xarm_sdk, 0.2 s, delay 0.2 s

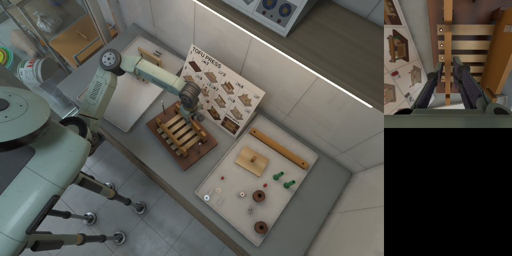R 584 -328 111, 0 -1 -100, -93 36 -1, 22. Base. Camera 138 -581 1212, 34 19 -92, 49 -87 1
arm.set_servo_cartesian([584.4, -327.7, 110.9, -179.7, -0.3, -110.9])
arm.set_gripper_position(154)
base.move(0.0, 0.0, 0.0)

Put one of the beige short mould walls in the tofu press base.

arm.set_servo_cartesian([597.2, -287.5, 158.7, -179.6, -0.3, -109.5])
arm.set_gripper_position(239)
